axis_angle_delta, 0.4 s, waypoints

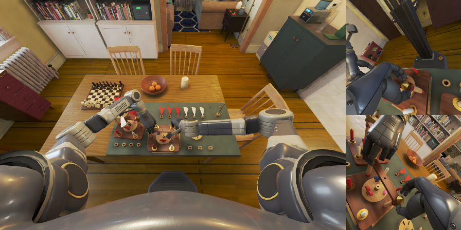R 419 -22 196, 0 0 -100, 90 44 0, 33, tips 15 23 124, 24 71 125, 7 71 125, -10 40 66, -22 39 60. L 422 157 186, 0 0 -100, 78 63 0, 34, tips 16 -22 124, 23 -72 125, 6 -71 125, -10 -40 66, -22 -39 59. Base. Head 0 58. Camera 103 0 872, 53 0 -85, 0 -100 0

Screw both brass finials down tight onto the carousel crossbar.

right position: 0.0 0.0 -0.8; rotation: 0.06 0.03 1.00 3.8; gripper: 3.3; thumb: 0.0 0.0 0.0; index: 0.0 -0.1 0.0; ring: 0.0 0.0 0.0; little: 0.0 -0.1 0.0
left position: -0.1 0.0 0.0; thumb: 0.0 0.0 0.0; index: 0.0 -0.1 0.0; middle: 0.0 0.0 0.0; ring: 0.0 0.0 0.0; little: 0.0 0.0 0.0
base: 0.0 0.0 0.0
